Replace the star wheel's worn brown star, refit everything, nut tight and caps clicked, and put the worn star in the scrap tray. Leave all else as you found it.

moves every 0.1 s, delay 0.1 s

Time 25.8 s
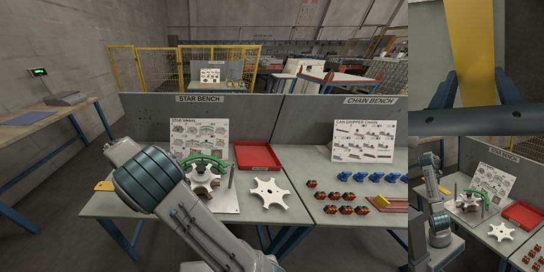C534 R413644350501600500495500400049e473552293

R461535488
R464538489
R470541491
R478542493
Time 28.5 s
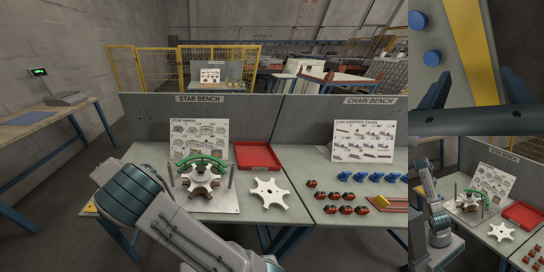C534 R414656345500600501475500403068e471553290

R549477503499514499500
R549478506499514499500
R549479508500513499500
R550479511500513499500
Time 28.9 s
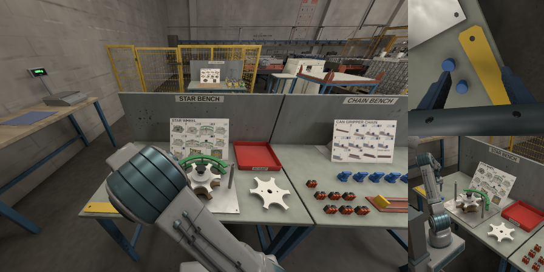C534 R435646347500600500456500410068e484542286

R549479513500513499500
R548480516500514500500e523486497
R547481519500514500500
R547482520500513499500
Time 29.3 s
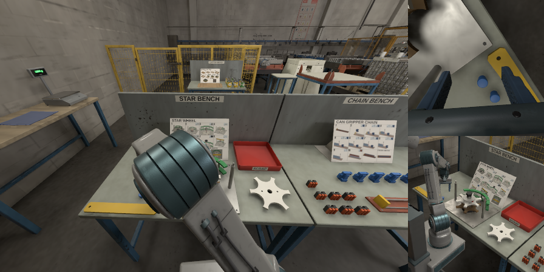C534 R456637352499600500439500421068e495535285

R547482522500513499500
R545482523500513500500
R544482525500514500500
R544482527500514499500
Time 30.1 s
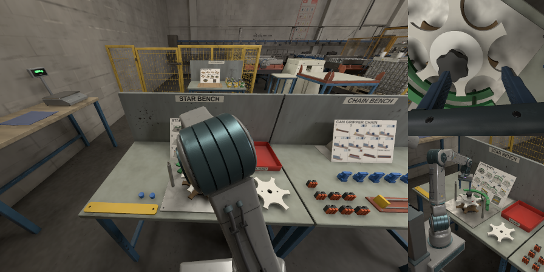C534 R494622373499600500413500450068e506532292

R510496507
R503499502500501500500
hold
hold
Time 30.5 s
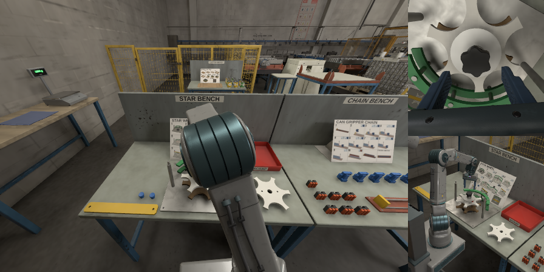C534 R498621375500600500411500454068e506532293

R500512500
R500523500
R500527500
R499525500
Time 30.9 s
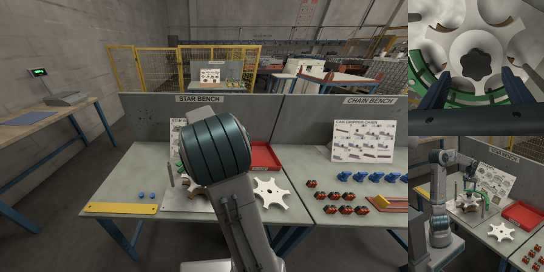C534 R498627375500600500411500454068e504534295

R500521500
R500515500
R501508500
hold
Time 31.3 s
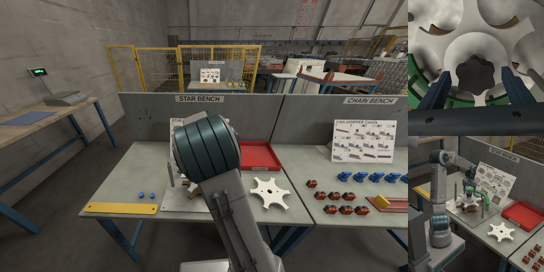C534 R498635375500600500411500454068e502536297

R500500500
R500500500500500500468
hold
R500499500
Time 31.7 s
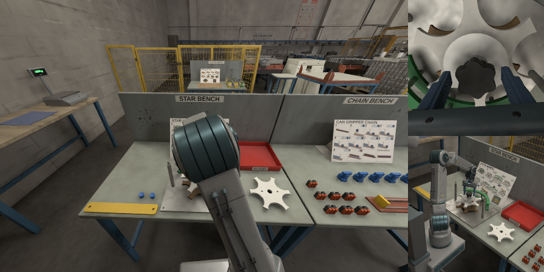C534 R498635375500600500411500454049e502536298

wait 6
R500498500
hold
hold
R500498500500492500500
R500498500500482500500
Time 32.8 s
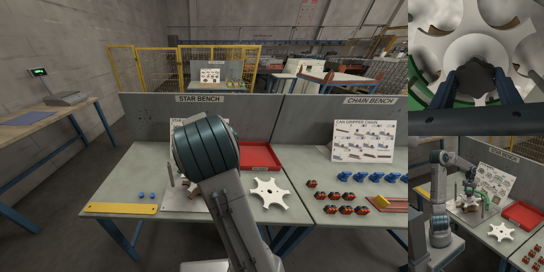C534 R498635375500600500415500447049e502536297

R500498500500466500500
R500498500500452500500
R500498500500445500500
R500498500500445500500
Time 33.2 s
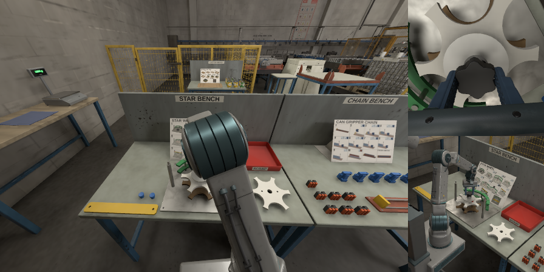C534 R498635375500600500460500409049e507534299

R500498500500445500500
R499498500500444500500
R499498500500444500500
R499498500500445500500
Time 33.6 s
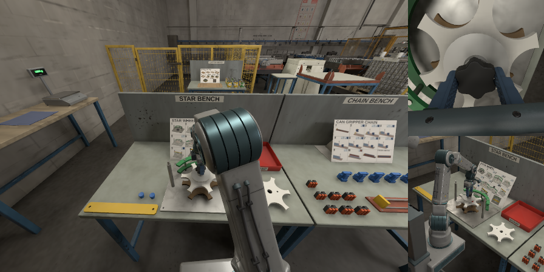C534 R498635375500600500549500413049e512533300

R499498500500445500500
R500498500500444500500
R500498500500444500500
R500498500500444500500
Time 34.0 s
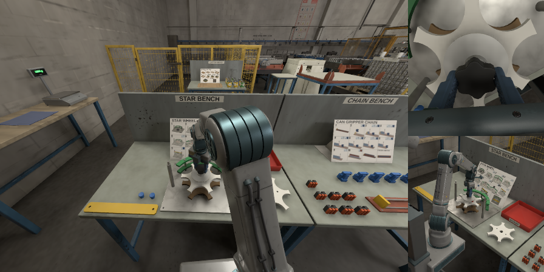C534 R498635375500600500594500467049e516532301

R500498500500445500500
R500498500500445500500
R499498500500444500500e505499501
R500498500500444500500
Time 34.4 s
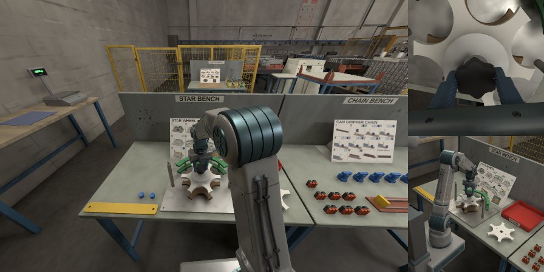C534 R498635375500600500583500556049e519532302

R500498500500444500500
R500498500500445500500
R500498500500445500500
R500498500500444500500
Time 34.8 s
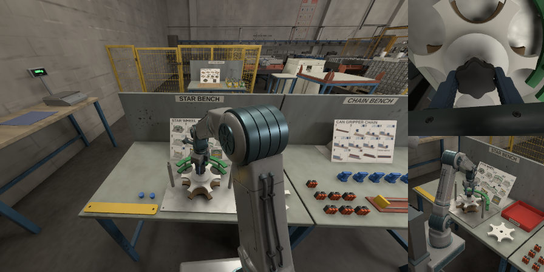C534 R498635375500600500515500599049e523532304

R500498500500444500500
R500498500500444500500
R500498500501445500500
R500498500501445500500
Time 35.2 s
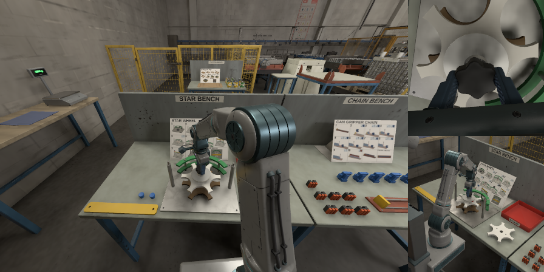C534 R498635375500600500446500584049e526532305

R500499500501444500500
R500499501501447500500
R500499501501462500500
R500499501501479500516
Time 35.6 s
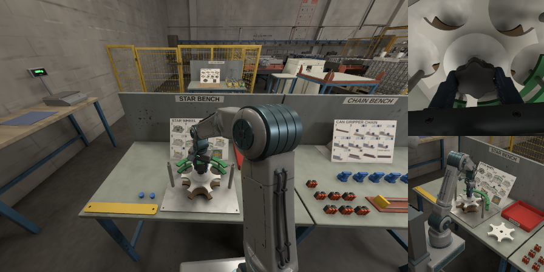C534 R498635375500600499404500527049e530533306

R500499501501496500500
R500499500500511500500
R500500499500530500500
R500500499500545500500
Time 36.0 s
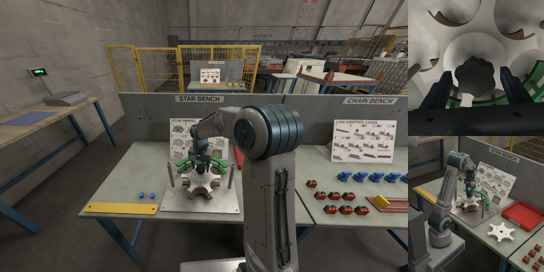C534 R498635375500600500409500541065e529532306

R500500499500552500500e489499495
R500500500500554500500
R500500500500554500500
R500500500500553500500
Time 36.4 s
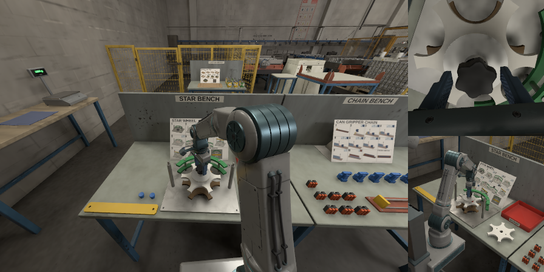C534 R498635375500600500465500594065e525532304

R500500500500553500500
R500500500500554500500
R500500500500554500500
R500500500500553501500
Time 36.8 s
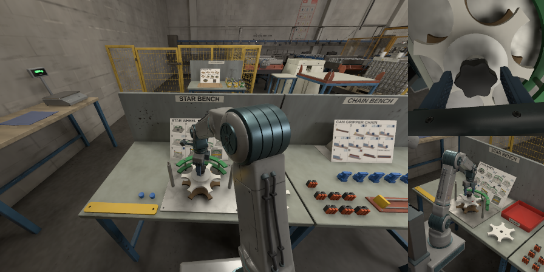C534 R498635375500600500551500586065e522532303

R500500500500553501500
R500500500500553500500
R500500500499553500500
R500500500500554500500
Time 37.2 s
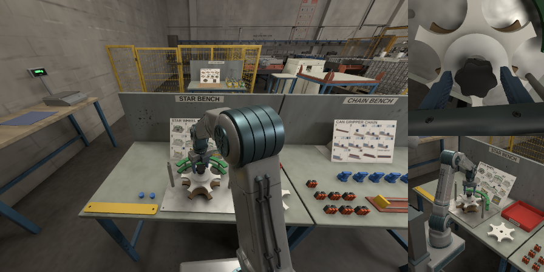C534 R498635375500600500597500524065e519532302

R500500500500554500500
R500500499500553500500
R500500500500553500500
R501500500500554500500e488501496
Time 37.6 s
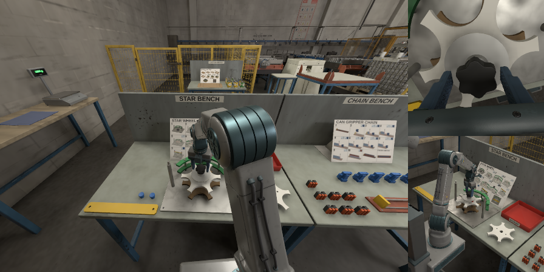C534 R498635375500600500590500456065e516533301

R500500500500554501500
R500500500500553500500
R501500500500553500500
R500500500500553500500
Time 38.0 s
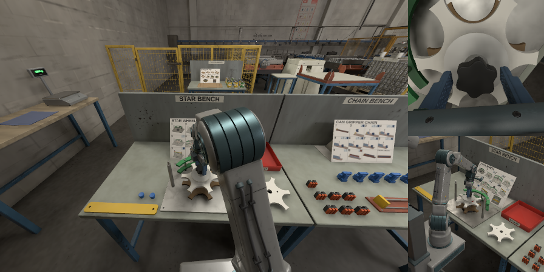C534 R498635375500600500531500405065e511533300

R500500500500554500500
R500500500500554500500
R500500500500553500500
R500500500500549500500
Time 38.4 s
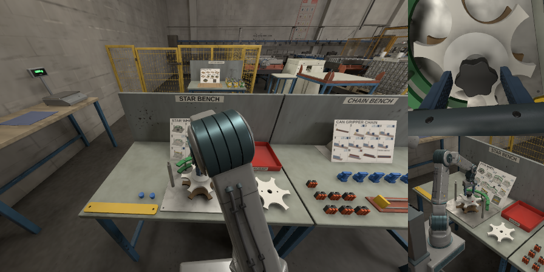C534 R498635375500600500454500411065e507534299

R500500500500531500500
R500500500500512500500
hold
hold
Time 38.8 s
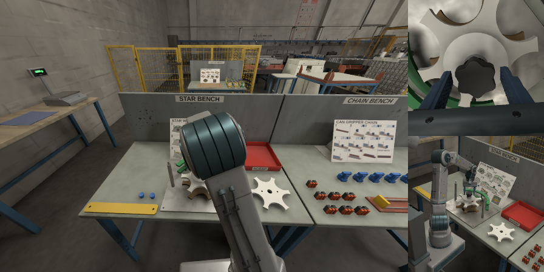C534 R498635375500600500430500428065e505535298

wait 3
R501501499
hold
R500500500
hold
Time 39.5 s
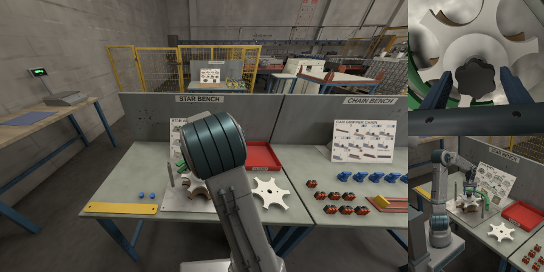C534 R498635375500600500431500428065e505535298

hold
R500500500500500500472
hold
hold
hold
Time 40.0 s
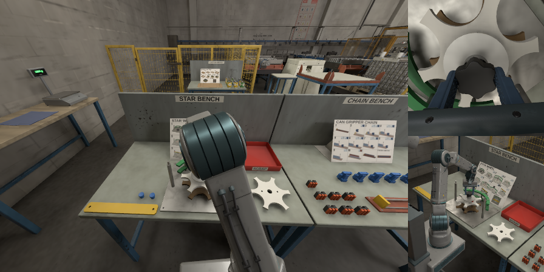C534 R498635375500600500431500428049e505535298

R500500500500488500500
R500500500500467500500
R500500500500452500500
R500500500500447500500
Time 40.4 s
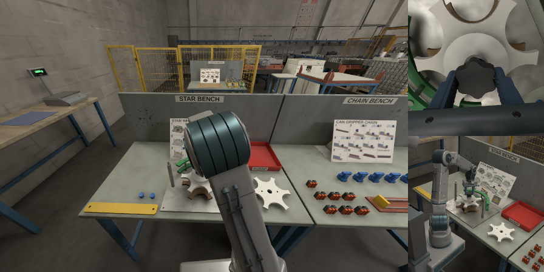C534 R498635375500600500475500403049e508534299

R500500500500446500500
R500500500500446500500
R500500500500446500500
R500500500500447500500
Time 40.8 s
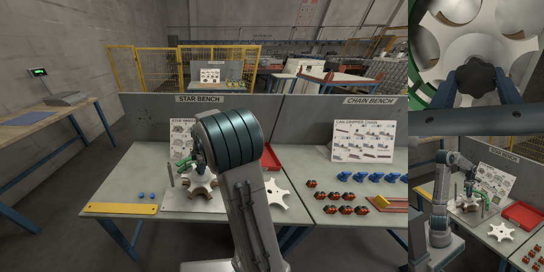C534 R498635375500600500553500415049e512533300

R500500500500447500500
R500500500500446500500
R500500500500446500500
R500500500500447500500e505500501
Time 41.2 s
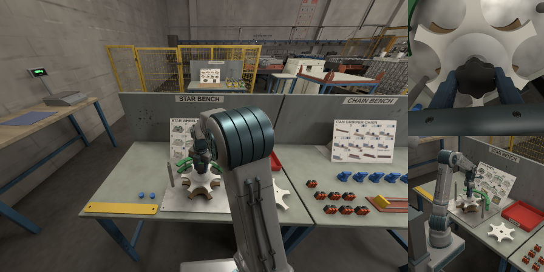C534 R498635375500600500598500478049e517532302

R500500500500447500500
R500500500500446500500
R500500500500446500500
R500500500500446500500
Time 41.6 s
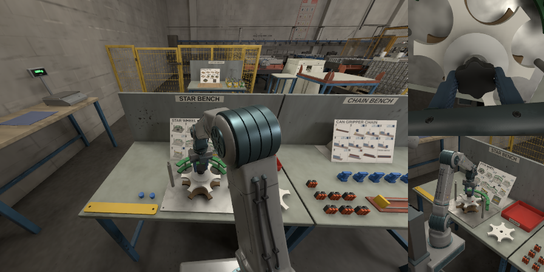C534 R498635375500600500589500546049e519532302

R500500500500447500500
R500500500500447500500
R500500500500446500500
R500500500500446500500
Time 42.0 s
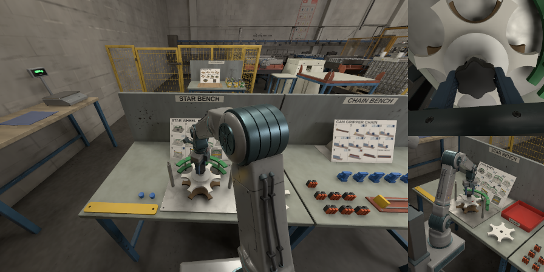C534 R498635375500600500529500596049e523532304

R499500500500447500500
R499500500500447500500
R500500500500446500500
R500500500500446500500
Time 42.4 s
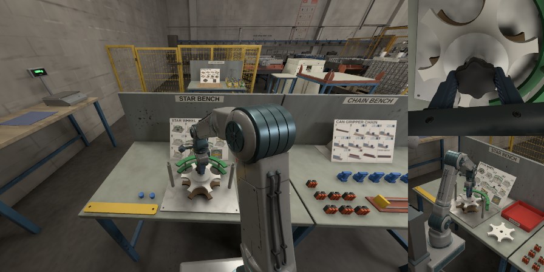C534 R498635375500600500452500588049e526532305

R500500500500446500500
R500500500500446500500
R500500500501455500500
R500500500500471500500
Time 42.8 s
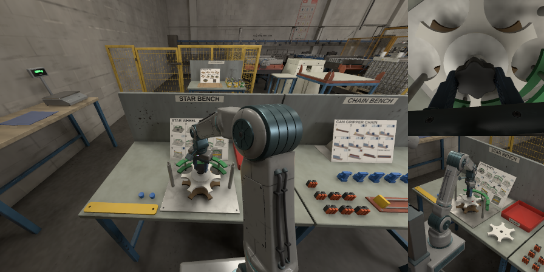C534 R498635375500600500404500526049e530532306

R500500500500489500516e498499499
R500500500501503500500
R500500500500520500500
R500500500500539500500
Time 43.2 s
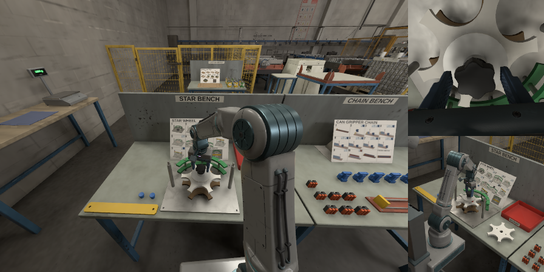C534 R498635375500600500406500534065e529532306

R500500500500550500500
R500500500500553500500
R500500500500553500500
R500500500500553500500
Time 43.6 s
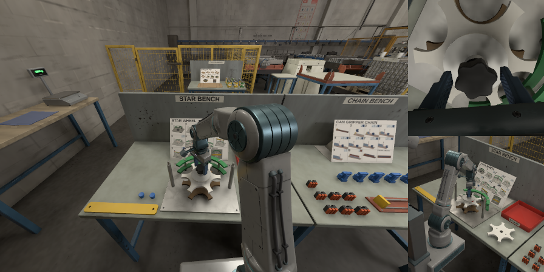C534 R498635375500600500464500593065e526532304

R500500500500554501500
R501500500500554501500
R500500500500553500500
R500500500500553500500
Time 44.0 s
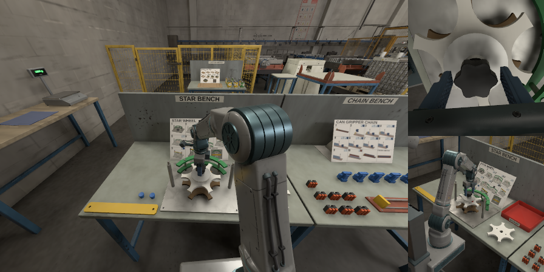C534 R498635375500600500542500591065e523532303

R500500500500554500500
R500500500499554500500
R500500500499553500500
R500501500500553500500
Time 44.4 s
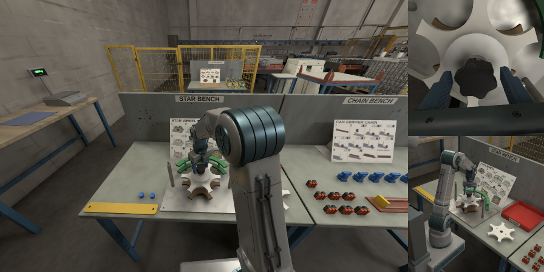C534 R498635375500600500594500533065e520532303

R500500499500554500500
R500500499500554500500
R500500500500553500500e489501496
R500500500500553500500
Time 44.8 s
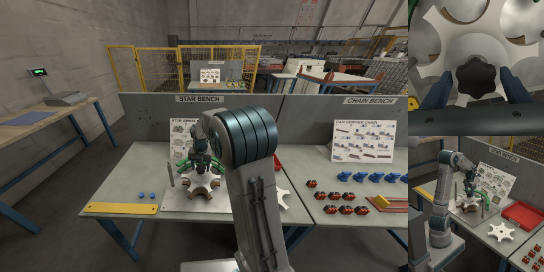C534 R498635375500600500590500456065e516533301

R500500500500553500500
R501500500501554500500
R500500500501554500500
R500500500500553500500
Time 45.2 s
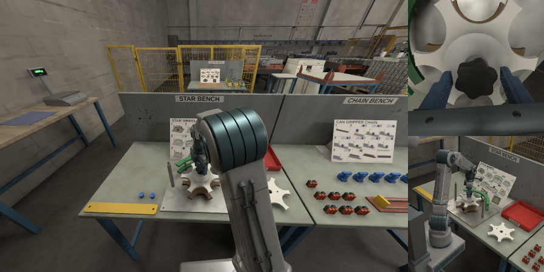C534 R498635375500600500531500405065e512533300

R500500500500553501500
R500500500500553500500
R500500500500554500500
R500500501500554500500
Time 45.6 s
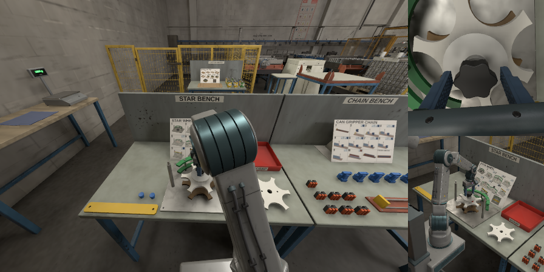C534 R498635375500600500453500412065e508534299

R501500500500541500500
R500500500500520500500e492502497
hold
R500500500
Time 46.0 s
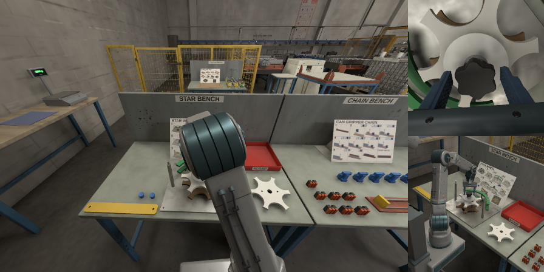C534 R498635375500600500431500428065e504535298

hold
hold
R501500500500498500500
R502500500500497500472
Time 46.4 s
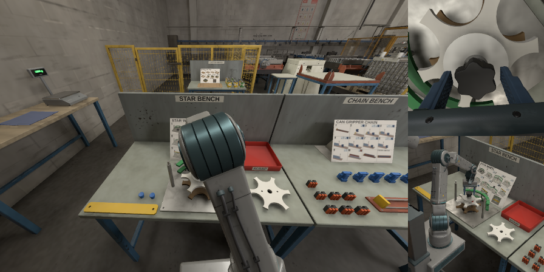C534 R498635375500600500432500427065e504535298

hold
R500500500500499500500
hold
R501500501500496500500
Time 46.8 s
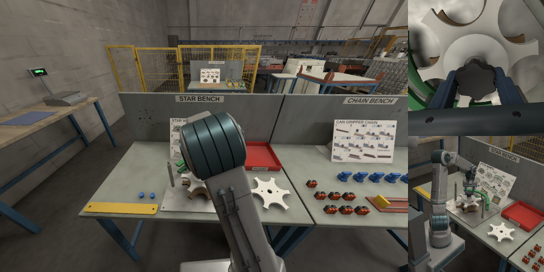C534 R498635375500600500433500425049e505535298

R501500501500478500500
R501500501501458500500
R501500501500448500500
R501500500500447500500
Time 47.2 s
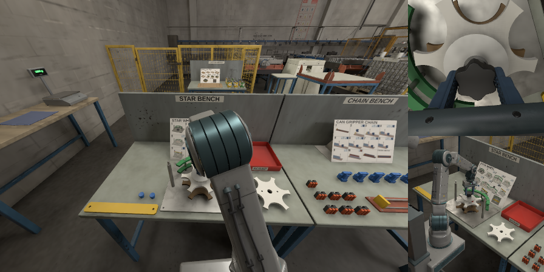C534 R498635375500600500478500402049e508534299

R500500500500447500500
R500500500500447500500
R501500500500446500500
R501500500500446500500
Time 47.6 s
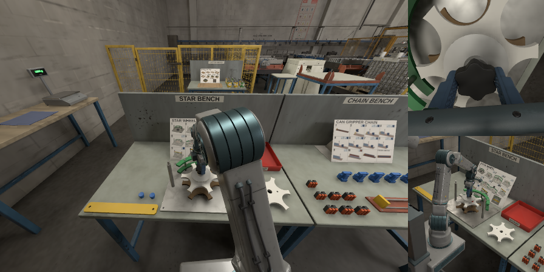C534 R498635375500600500563500422049e513533300

R501500500500447500500
R501500499500447500500
R501500499500447500500
R501500499500447500500
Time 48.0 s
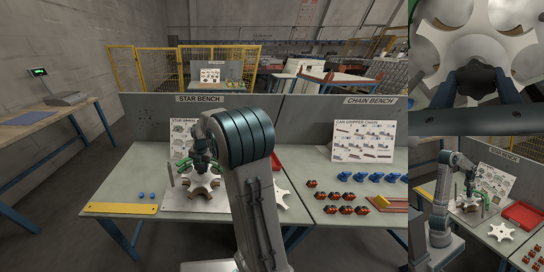C534 R498635375500600500598500480049e517532302

R501500499500447500500
R502500499500447500500
R502500499500446500500
R502500499500446500500
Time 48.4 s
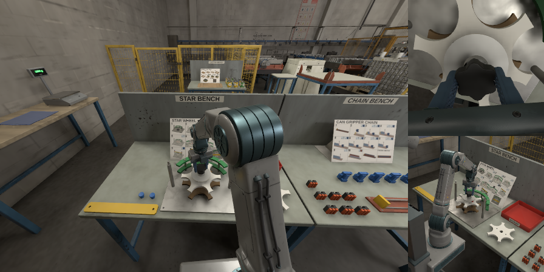C534 R498635375500600500583500556049e521532303

R502500499500447500500
R502500499500447500500
R503500500500447500500e505499501
R503500500500447500500
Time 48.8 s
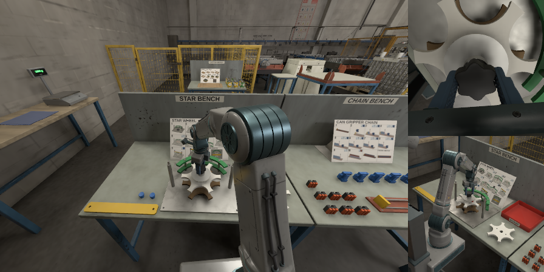C534 R498635375500600500519500598049e523532304

R503500500500447500500
R503500500500447500500
R503500500500447500500
R503500501500447500500
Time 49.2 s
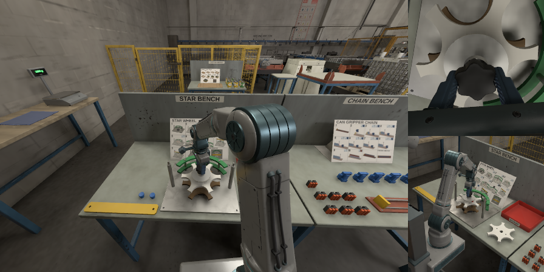C534 R498635375500600500435500576049e527532305

R502500501500447500500
R502500501501449500500
R502500501501463500500
R502500501500480500516
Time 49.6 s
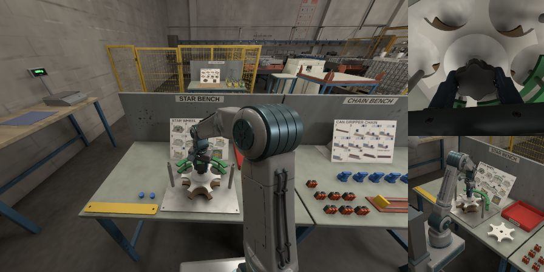C534 R498635375500600500404500527049e530532306

R502500501500496500500
R501500501501511500500
R500500500501530500500
R500500500500545500500
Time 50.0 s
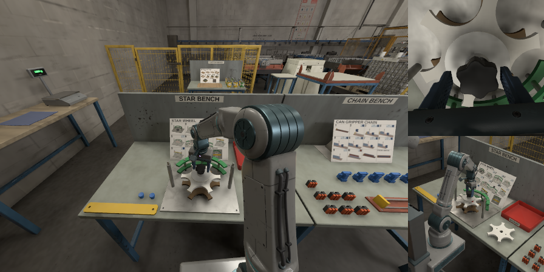C534 R498635375500600500409500541065e529532306

R499500500500552500500
R499500500500553500500
R500500499500554500500
R501500500500554500500
